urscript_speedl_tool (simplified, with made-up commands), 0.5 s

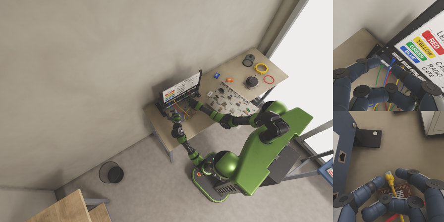R 217 1653 932, 36 87 34, 67 1 -74, 0, tips 0 -16 146, 12 20 147, -12 -22 98. L -28 1401 678, -40 55 74, 51 -53 67, 0, tips 0 13 146, 12 -21 146, -12 22 97. Base. Camera 2552, -4 89 45, 100 5 0

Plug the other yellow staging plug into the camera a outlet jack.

right: speedl(in_tool([-0.022, -0.003, 0.021, -0.20, 0.03, -0.11]), a=5)
right: rq_move(255)
right: set_thumb([0.000, 0.000, 0.000])
right: set_index([0.000, 0.000, 0.000])
right: set_middle([0.000, 0.000, 0.000])
left: speedl(in_tool([0.000, 0.000, 0.000, 0.00, 0.00, 0.00]), a=5)
left: rq_move(255)
left: set_thumb([0.000, 0.000, 0.000])
left: set_index([0.000, 0.000, 0.000])
left: set_middle([0.000, 0.000, 0.000])
set_base([0.000, 0.000, 0.000])
